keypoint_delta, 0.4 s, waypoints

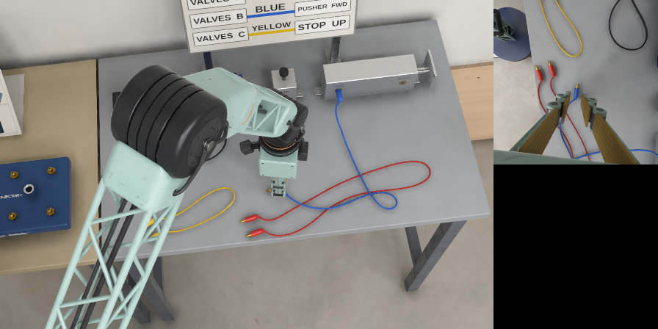R 15 1515 658, 0 100 0, 12 0 99, 30. Camera 2426, -4 90 42, 100 4 0

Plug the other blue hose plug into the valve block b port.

R500532500500500501499500501
